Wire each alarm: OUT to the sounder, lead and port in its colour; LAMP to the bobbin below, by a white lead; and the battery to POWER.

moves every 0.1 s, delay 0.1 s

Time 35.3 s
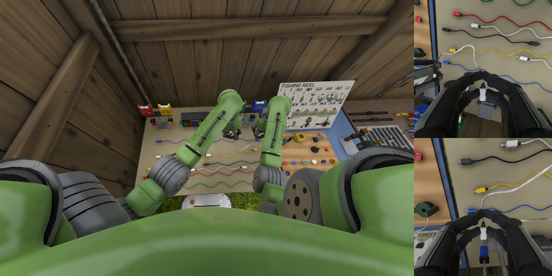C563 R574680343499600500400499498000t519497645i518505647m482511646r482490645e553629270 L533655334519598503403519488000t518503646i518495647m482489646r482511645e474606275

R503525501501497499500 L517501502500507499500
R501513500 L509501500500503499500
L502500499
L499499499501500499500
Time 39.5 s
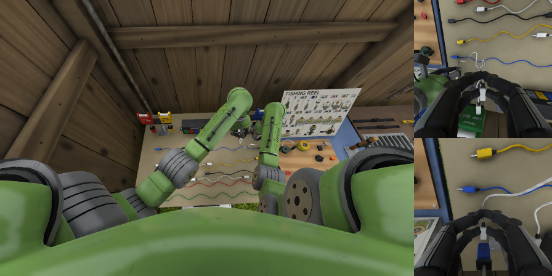C563 R575689348500600501400500496000t519497645i518505647m482511646r482490645e554631273 L540656336521598501402521497000t518503646i518495647m482489646r482511645e477605277

R499499503
R499499503
R499499504
R499499504
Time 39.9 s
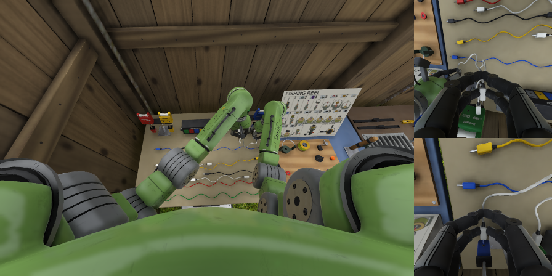C563 R575689349500600501400500496000t519497645i518505647m482511646r482490645e555630275 L540656336521598501402521497000t518503646i518495647m482489646r482511645e477605277

R499499503
R499499503
R499499504
R499498504
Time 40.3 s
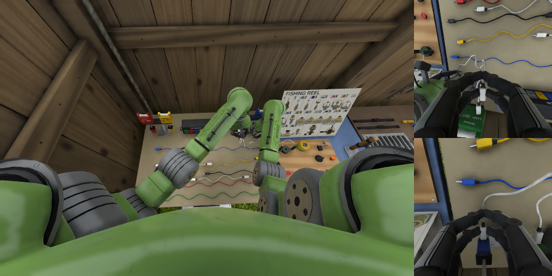C563 R575689351500600501400500496000t519497645i518505647m482511646r482490645e555630276 L540656336521598501402521497000t518503646i518495647m482489646r482511645e477605277

R499497505
R499497507
R499497508
R499497507
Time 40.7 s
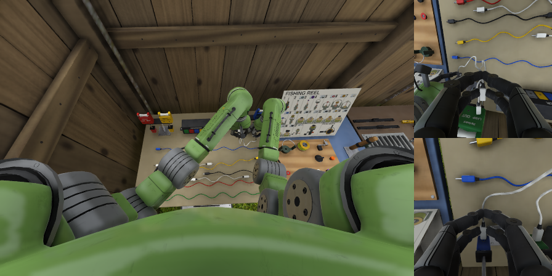C563 R575689353500600500400500495000t519497645i518505647m482511646r482490645e555629279 L540656336521598501402521497000t518503646i518495647m482489646r482511645e477605278

R499496509
R499495510
R499495511
R499496508
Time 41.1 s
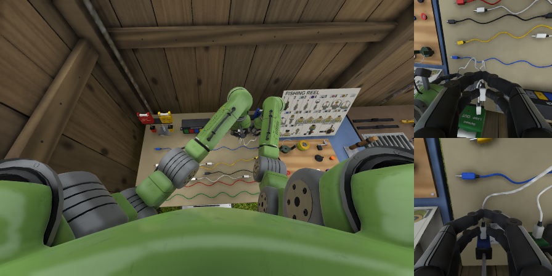C563 R575689355500600500400500495000t519497645i518505647m482511646r482490645e556628281 L540656336521598501402521497000t518503646i518495647m482489646r482511645e477605278

R499496507r500550455
R499497506
R499498504
R499498502
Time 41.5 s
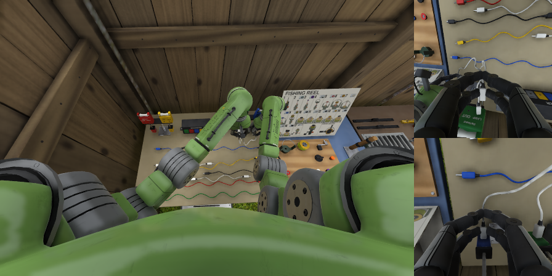C563 R575689355500600500400500495000t519497645i518505647m482511646r482490645e556628281 L540656336521598501402521497000t518503646i518495647m482489646r482511645e477605278

R499499501
hold
hold
hold
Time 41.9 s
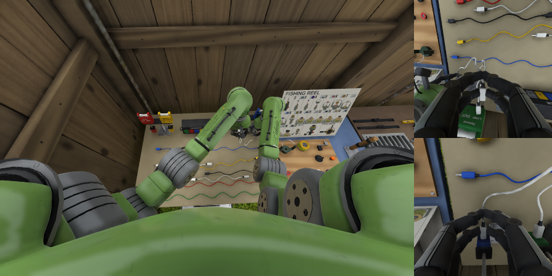C563 R575689355500600501400500495000t519497645i518505647m482511646r482490645e555629280 L540656336521598501402521497000t518503646i518495647m482489646r482511645e477605278

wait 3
R499499500
R500499499t499532476i500454458m500454464r500545464
R500499499500500500500t499512491i500476483m500474486r500525486
Rt500491500i500504498m500499499r500500499
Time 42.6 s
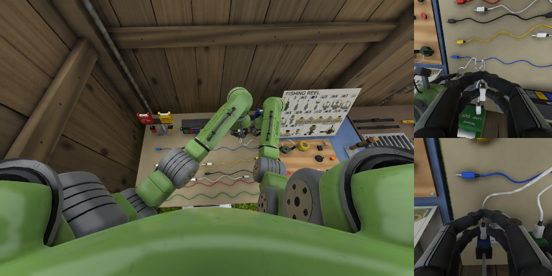C563 R575689354500600501400500495000t518497645i518506647m482511646r482489646e556629279 L540656336521598501402521497000t518503646i518495647m482489646r482511645e477605277

Rt500486501i500512500m500506501r500493501
R499498499t500485502m500506501r500493501
R499494498t500492501m500506500r500493501
R500488496m500503500r500497500 L500499500
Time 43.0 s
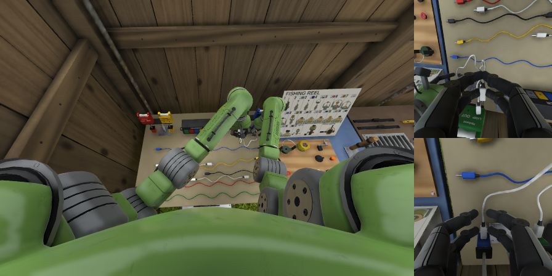C563 R575688354500600501400500496019t518482647i518516647m482517647r482483647e555628279 L540656335521598501402521497000t518503646i518495647m482489646r482511645e477605277

R506483494t500501500m500501500 L507498503500500497500
R513482491t500499500i500502500m500501500r500499500 L516498507500501493500
R523484488499501500500r500499500 L527499511499501489500
R533488487 L536501515499501486500
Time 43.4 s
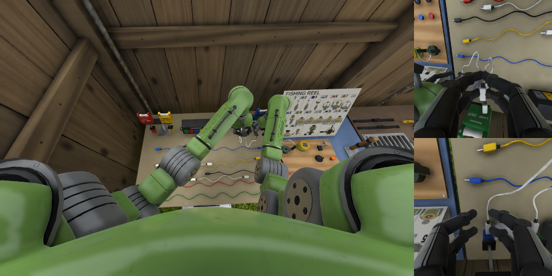C563 R581681351500600501400500496021t518481646i518518647m482519646r482481646e557627278 L548656339530596500404530498000t518503646i518495647m482489646r482511645e480605281

R540492485500501500500 L540505514499501485500
R542493485 L540508512499501485500
R535494487 L535510509500501486500
R525495490 L527510507500501488500
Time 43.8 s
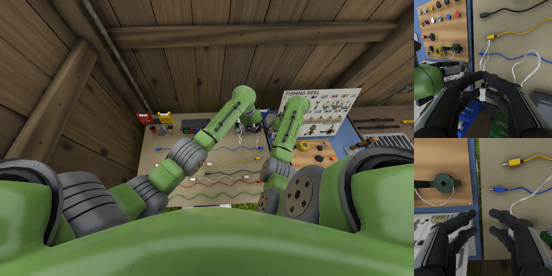C563 R598678345499600501400499497022t518481646i518519647m482519646r482481646e562626276 L565659344548588497412548498000t518503646i518495647m482489646r482511645e484605287

R513497493 L516509507500501492500
R503498497 L506507508
L501504506501500498500
hold
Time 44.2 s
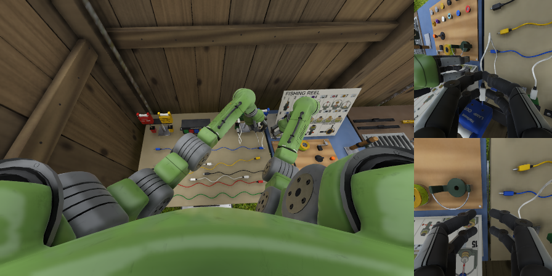C563 R601678344500600501400500497022t518481646i518519647m482519646r482481646e563626277 L570662348554584497416554499000t518503646i518495647m482489646r482511645e486605290

hold
hold
hold
hold
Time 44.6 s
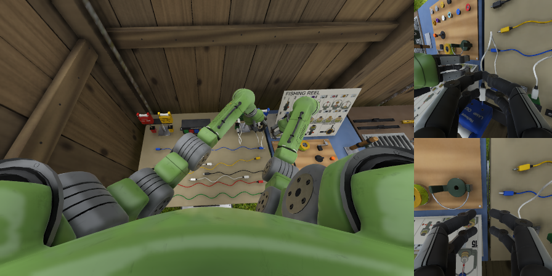C563 R601678344500600500400500497022t518481646i518519647m482519646r482481646e563626277 L570662348555584497416555499000t518503646i518495647m482489646r482511645e486605290

hold
R498498499
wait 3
L499499500
L499499502
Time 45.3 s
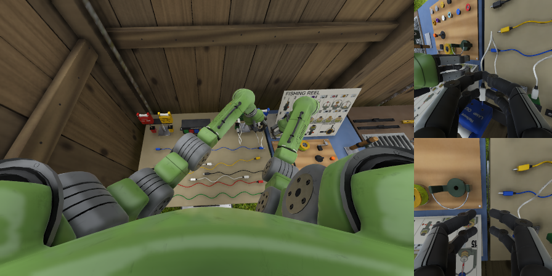C563 R601677343500600500400500497022t518481646i518519647m482519646r482481646e563626277 L570662348555584497416555499000t518503646i518495647m482489646r482511645e486605290

L499500503500501500500
L499500504
L499500504
L499499503
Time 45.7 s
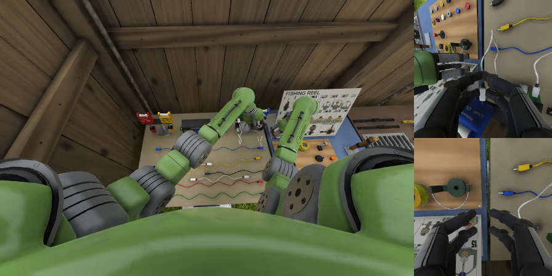C563 R601677343500600500400500497022t518481646i518519647m482519646r482481646e563626276 L570662350555584496416555500000t518503646i518495647m482489646r482511645e487604292

L498499502
L499498503
L499499503
L499499504
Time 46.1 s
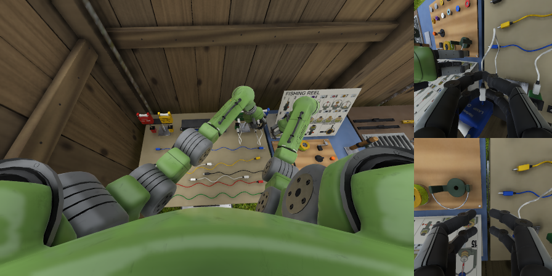C563 R601677343500600500400500497022t518481646i518519647m482519646r482481646e563626277 L570662352554584496416554500000t518503646i518495647m482489645r482511645e488603294

L499498504
L498498505
L498498505
L498497506
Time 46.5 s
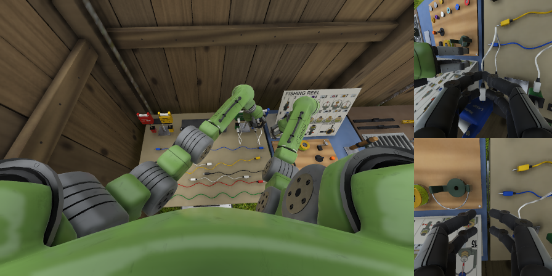C563 R601677344500600501400500497022t518481646i518519647m482519646r482481646e563626277 L570662354554584496416554500000t518503646i518495647m482489645r482511645e488602296

L498497507
L498497508
R499500500 L498496509
L498495509
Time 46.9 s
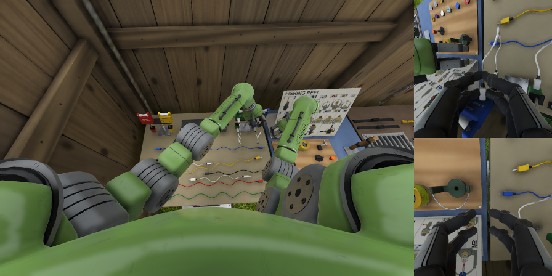C563 R601677344500600501400500497022t518481646i518519647m482519646r482481646e563626277 L570662356554584495416554500000t518503646i518495647m482489645r482511645e489600298

L498495509
L498496509
L498497507
L498497505
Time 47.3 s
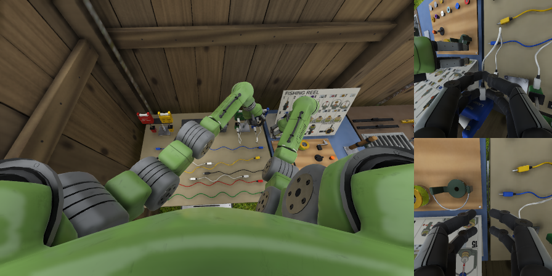C563 R601677344500600501400500497022t518481646i518519647m482519646r482481646e563626278 L570662356554584495416554500000t519503646i518495647m482489646r482511645e489600299

L499498503
L499499502
hold
hold
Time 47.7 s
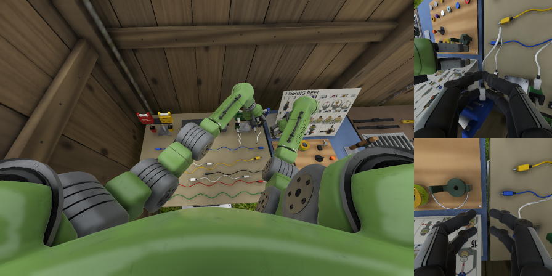C563 R601677344500600501400500497022t518481646i518519647m482519646r482481646e563626278 L570662355554584496416554500000t518503646i518495647m482489646r482511645e489600298

L498499501
L499499499t500469476i500544462m500544466r500457467
Lt500489491i500520486m500523488r500478488
L498499499500501500500t500510500i500494499m500499500r500501500
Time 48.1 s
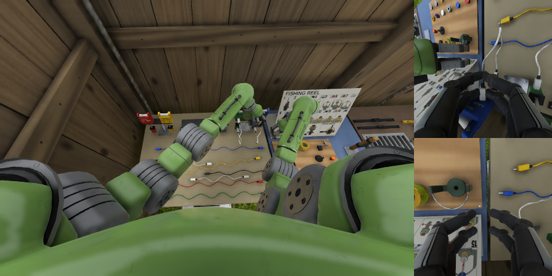C563 R601677344500600500400500497022t518481646i518519647m482519646r482481646e563626277 L570662355554584496416554500000t518504646i518494646m482489646r482511645e488601296

Lt500514501i500488500m500493501r500506501
Lt500513501m500493500r500507501
L497495498t500507501m500494501r500506501
L494490496m500498500r500502500
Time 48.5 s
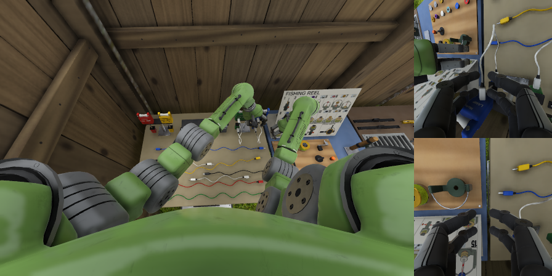C563 R601678343500600500400500497022t518481646i518519647m482519646r482481646e563626276 L570661354554584495416554500018t518518646i518484646m482482646r482518647e488601296

L490485493501499502500
L488483488501499505500t500501500i500498500m500499500r500501500
L490483480501498509500m500499500
L492486475502497513500
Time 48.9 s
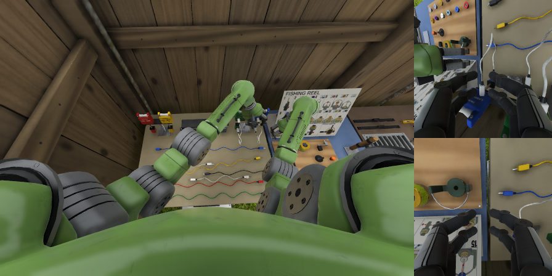C563 R601677343500600500400500497022t518481646i518519647m482519646r482481646e564626276 L566655350548588498412548500021t518518647i518482646m482481647r482518646e486601291

L495490476502497514500t500501500
L496493482501498511500
L497496490501499506500
L498499496
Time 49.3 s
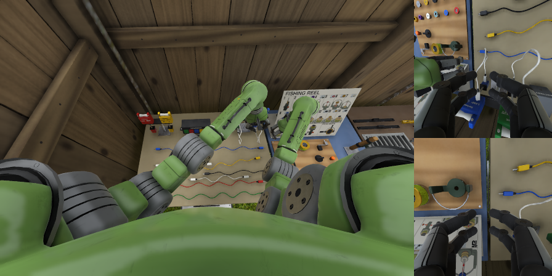C563 R601677344500600500400500497022t518481646i518519647m482519646r482481646e563626277 L563652343535594502406535498022t518519647i518481646m482481647r482519647e488599286

L499500498500500501500
L499499499
hold
B499500500
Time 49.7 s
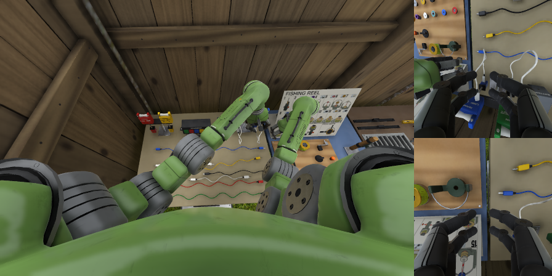C563 R601677343500600500400500497022t518481646i518519647m482519646r482481646e563626277 L563652343534594502406534498022t518519647i518481646m482481647r482519647e489599286

B491500500
B477500499
R499498496500501500500 B461500499
B450500499
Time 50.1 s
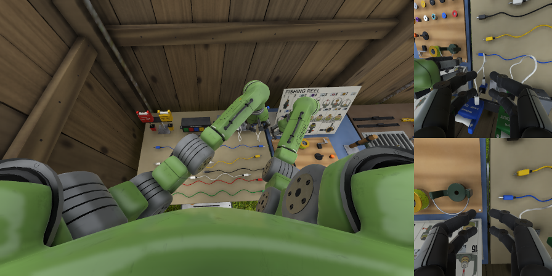C564 R601678341500600499400500497022t518481646i518519647m482519646r482481646e563626272 L563653341534594501406534497022t518519647i518481646m482481647r482519647e488599281

B446500499
B450500498
R499500502 B461500498
B477500499
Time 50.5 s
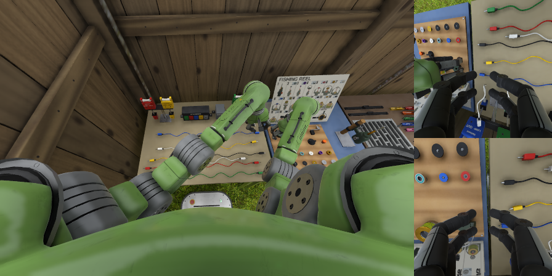C562 R601677345500600501400500498022t518481646i518519647m482519646r482481646e563626281 L563651344534594503406534498022t518519647i518481646m482481647r482519647e488599290

hold
hold
hold
hold
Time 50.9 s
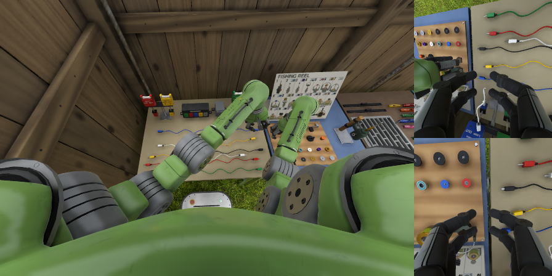C563 R601678343500600499400500498022t518481646i518519647m482519646r482481646e564625275 L563653342534594501406534497022t518519647i518481646m482481647r482519647e489599284

hold
hold
hold
hold
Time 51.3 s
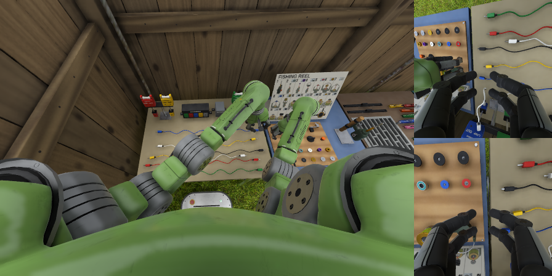C563 R601677344500600500400500498022t518481646i518519647m482519646r482481646e563626278 L564652343534594502406534498022t518519647i518481646m482481647r482519647e488599287

hold
hold
R492492498500503500500 L488502498500496501500
R484482496500506500500 L475505495500492502500
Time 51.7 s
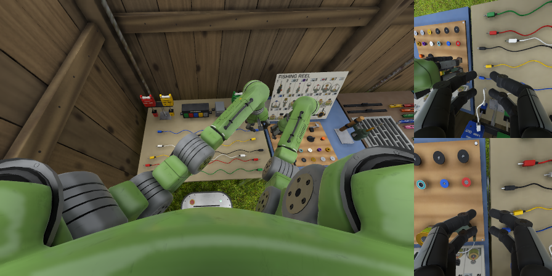C563 R600677343499600500400499499022t518481646i518519647m482519646r482481646e563625276 L562653342533594502406533495022t518519647i518481646m482481647r482519647e487600284

R473473495501510500500 L460508493500487503500
R464471495500514500500 L449511493500482503500
R455476496500519500500 L443513494499479504500
R449484498500522500500 L440514496498478505500
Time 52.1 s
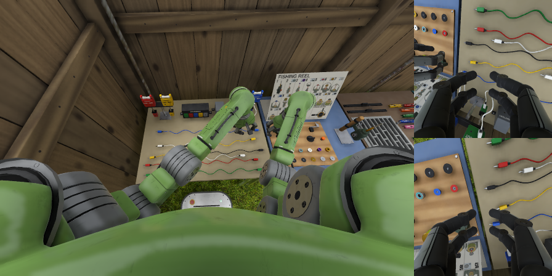C563 R586666342500600501402500520022t518481646i518519647m482519646r482481646e557622273 L542657341527596509408529472022t518519647i518481646m482481647r482519647e475606277

R447492498499523501500 L440514497498478505500
R446498497499524501500 L440514497498478505500
R445501497500524501500 L440513497497477504500
R445502497500524501500 L439513497497477504500
